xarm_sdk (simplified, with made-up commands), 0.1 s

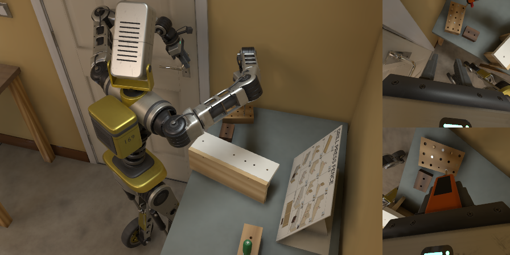R 543 -104 193, 0 1 -100, 96 -27 0, 42. L 405 126 315, 30 -31 -91, -71 -71 1, 36. Base. Camera -538 -1006 1445, 44 53 -73, 73 -68 -5
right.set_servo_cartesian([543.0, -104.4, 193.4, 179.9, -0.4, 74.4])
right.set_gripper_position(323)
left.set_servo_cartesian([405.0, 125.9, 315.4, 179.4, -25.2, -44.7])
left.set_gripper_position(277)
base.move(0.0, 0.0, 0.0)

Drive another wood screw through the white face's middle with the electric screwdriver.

right.set_servo_cartesian([542.9, -105.4, 191.3, 180.1, -0.1, 74.3])
right.set_gripper_position(245)
left.set_servo_cartesian([406.1, 125.8, 315.0, 179.4, -25.1, -44.7])
base.move(-0.1, 0.0, 0.0)
